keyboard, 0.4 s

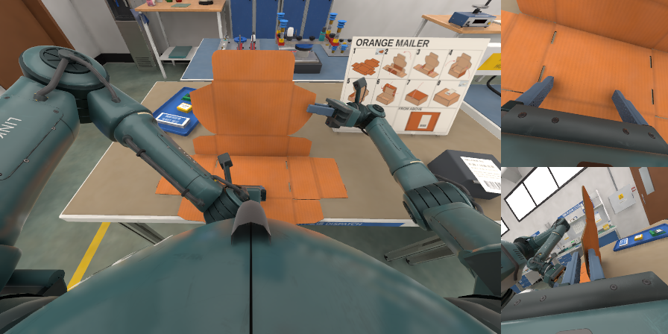R 169 282 437, -97 -22 -8, -14 26 96, 16. L -32 423 252, 2 75 66, 100 0 -3, 110. Base. Head 0 52. Camera 1241, 0 79 62, 100 0 0

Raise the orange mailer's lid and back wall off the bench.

R> d34 f5 w13 k9 e10 l4 z4 L> a2 r23 w11 k6 j1
